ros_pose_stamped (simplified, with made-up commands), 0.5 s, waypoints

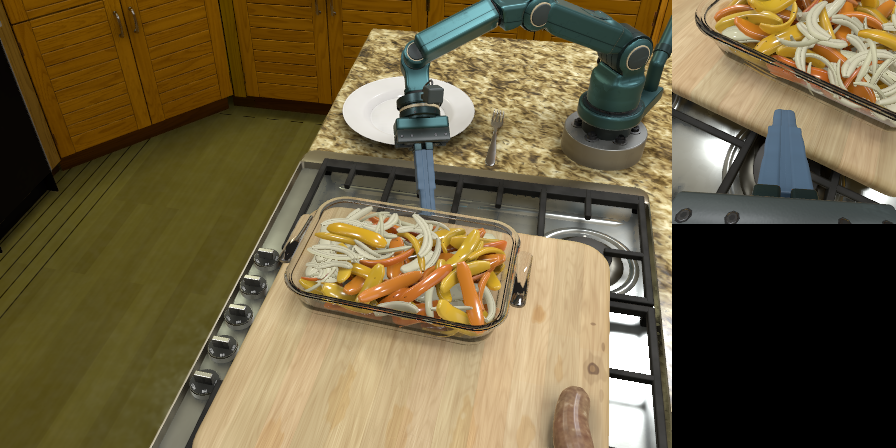R 96 443 93, -51 55 -66, 71 70 4, 0. Camera -355 1139 770, 52 -56 -65, -76 -65 -5
pose: {position: {x: 0.0964, y: 0.4428, z: 0.0926}, orientation: {x: -0.343, y: -0.844, z: -0.174, w: 0.375}}
gripper: {position: 0.0000}

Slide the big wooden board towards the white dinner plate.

pose: {position: {x: 0.1441, y: 0.4855, z: 0.0802}, orientation: {x: -0.401, y: -0.837, z: -0.221, w: 0.301}}
